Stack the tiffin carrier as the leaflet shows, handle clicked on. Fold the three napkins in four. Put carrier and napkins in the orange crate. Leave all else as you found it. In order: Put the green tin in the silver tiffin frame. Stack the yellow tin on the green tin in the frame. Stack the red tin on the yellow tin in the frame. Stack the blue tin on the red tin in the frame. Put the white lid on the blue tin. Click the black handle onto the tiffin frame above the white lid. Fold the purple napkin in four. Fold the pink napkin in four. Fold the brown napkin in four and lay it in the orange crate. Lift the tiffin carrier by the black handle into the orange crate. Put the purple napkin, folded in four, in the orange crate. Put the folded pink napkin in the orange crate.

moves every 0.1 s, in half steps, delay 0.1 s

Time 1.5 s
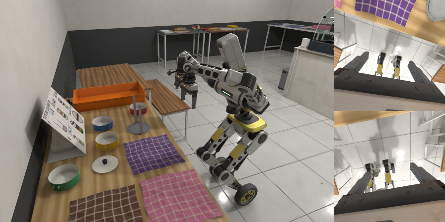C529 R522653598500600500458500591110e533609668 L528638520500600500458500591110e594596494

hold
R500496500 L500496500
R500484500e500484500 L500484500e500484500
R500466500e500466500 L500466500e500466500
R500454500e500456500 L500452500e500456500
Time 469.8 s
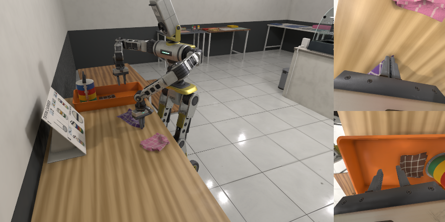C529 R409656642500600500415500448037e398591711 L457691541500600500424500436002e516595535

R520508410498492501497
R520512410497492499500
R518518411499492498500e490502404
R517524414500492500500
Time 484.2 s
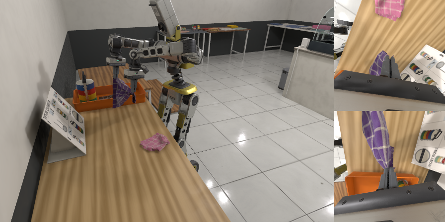C529 R414620580488599489425484436002e401574654 L448626538487599489425483436002e526563538

L497496499
L500500500
hold
hold
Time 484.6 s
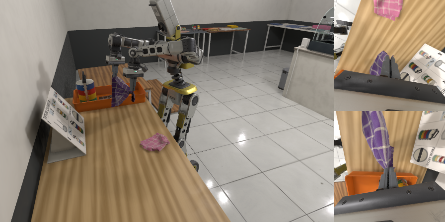C529 R413618579487599489425483437002e401574654 L447625537487599489425483436002e525563538

hold
hold
L502502499
hold
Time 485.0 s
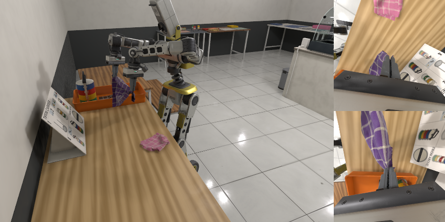C529 R413618579487599489425483437002e401574654 L447625537487598489425483436002e525563538

hold
hold
hold
R504506502 L504506502
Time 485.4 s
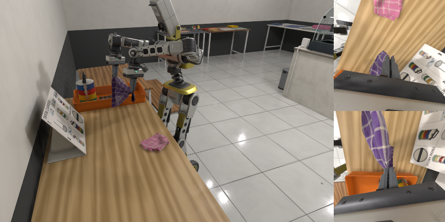C529 R413618579487599489425483437002e401574654 L447625537487598489425483436002e526563538

R508514507 L508514507502500499500
R514524513501500497500 L514522513
R519532517502500496500e494508510 L519528517502500496500
R526542522504500495500 L525538520502500496500
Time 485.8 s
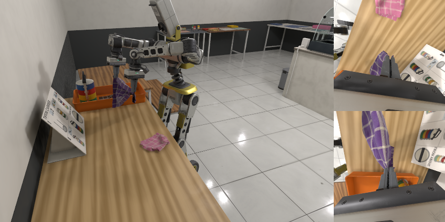C529 R414620580487599489425483437002e401575655 L448627538487599489425483436002e527564537

R530546524504500495500 L529544522502500496500
R531552526504500495500 L529548522504500495500
R530554524502500496500 L527550523504500495500e506510494
R526556522504500495500 L525552523504500495500
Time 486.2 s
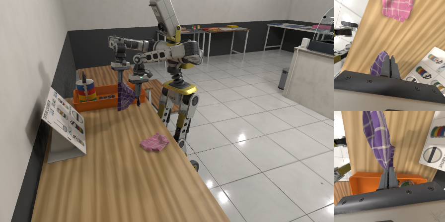C529 R420629585490599492424487436002e399579657 L454635543490599491424486436002e529567536

R524556521505500493500 L524552521504500495500
R520560518505500493500 L522554517506500494500
R518562515505500493500 L520556514506500494500
R513562511508500493500e500526493 L514558513506500494500
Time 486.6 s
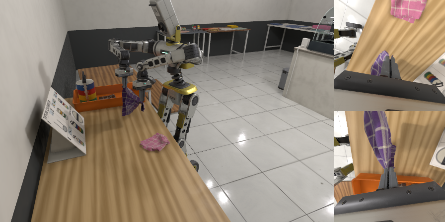C529 R426643590495600495423493436002e398585658 L459648548494600495424492435002e529570534

R508562507506500494500 L512558509505500493500
R503562501504500495500 L505558504505500493500
R496564498502500496500 L500560500504500495500e477528500
R488562491501500497500 L494558494e478526501
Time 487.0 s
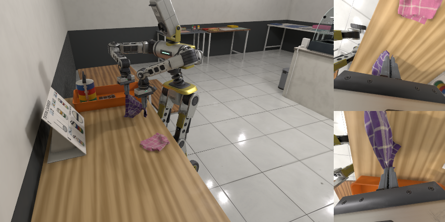C529 R428655592499600499423498436002e398591657 L462659550498600498424498435002e526577533

R482560485 L487556489
R477556481 L481554483500500500500
R474554478 L477552481
R471552478 L476552479
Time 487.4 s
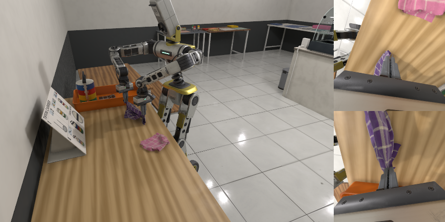C529 R425668589501600500423500436002e399598655 L460671548500600500424500435002e521583534

R470550476 L475550480
R469548474500500500500 L473548477
R469548474 L470544476
R470540476e515516478 L474538478
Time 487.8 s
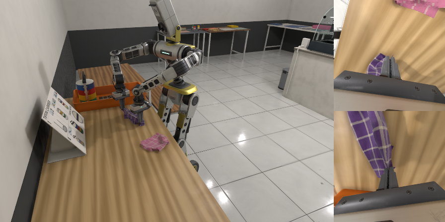C529 R418680584501600500423501436002e402605651 L454683543500600500424500435002e515592535

R475532480 L478532483
R482524485 L486524487
R490518490 L491518492
R494508494 L495510496
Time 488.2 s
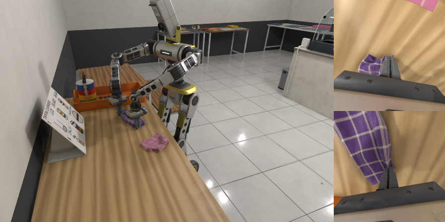C529 R413688579501600500423501436002e405608647 L449690539500600500424500435002e511598538

hold
hold
R500500500
hold
L499504498
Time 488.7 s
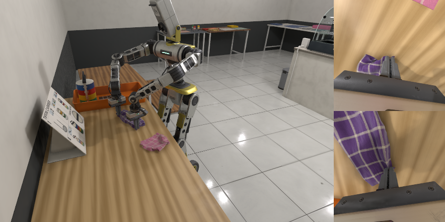C529 R412689579501600500423500436002e405609646 L449692539500600500424500435002e510599538

L499506498500500500512
L494506497
L489502493500500500515e488500507
L488500491
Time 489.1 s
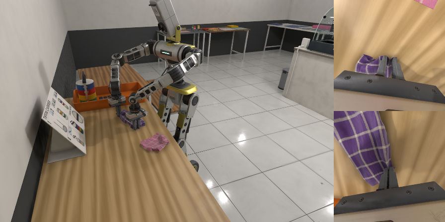C529 R412689579501600500423500436002e405609646 L448692538500600500424500435025e510600538

L490500490500500500511
L491502492
L492500493
L494500497
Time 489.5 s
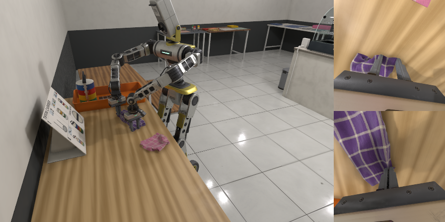C529 R412689579501600500423500436002e405609646 L446692536500600500424500435036e508601540

hold
hold
hold
L502492499
L502484499
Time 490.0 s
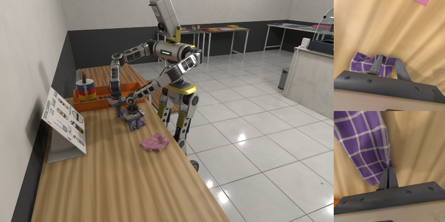C529 R412689579501600500423500436002e405609646 L445692536500600500424500435036e507601540

L500476500
L498476501
L499484498
hold
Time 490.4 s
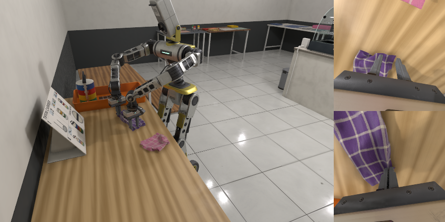C529 R412689579501600500423500436002e405609646 L445688536500600500424500435036e508598539

hold
hold
L507510496500504500495
L514520492500508500500
L512524493
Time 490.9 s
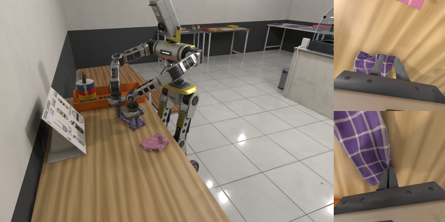C529 R412689579501600500423500436002e405609646 L446689535500600500423500437031e509598539

L505518497
L500512500
L498508501
L500506500
